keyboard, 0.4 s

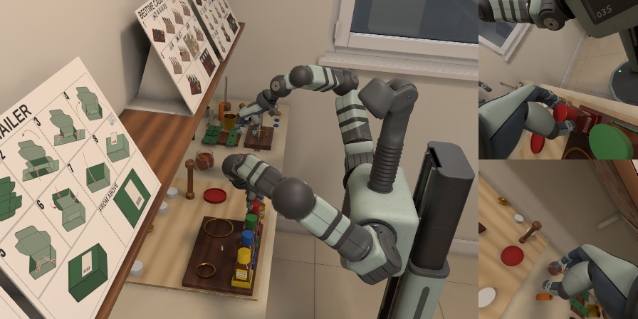R 66 746 1447, 0 100 -1, -96 0 26, 15, tips 13 20 104, 13 58 105, 5 37 62, -8 34 55. L 93 860 1204, 0 100 1, -56 1 -83, 27, tips 15 -19 105, 20 -59 106, 4 -58 105, -9 -36 47. Base. Camera 977, 3 51 86, 100 -6 0

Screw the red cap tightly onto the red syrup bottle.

L> a1 r1 q9 z3 thumb 4 11 2 index 1 -7 1 middle 0 -4 1
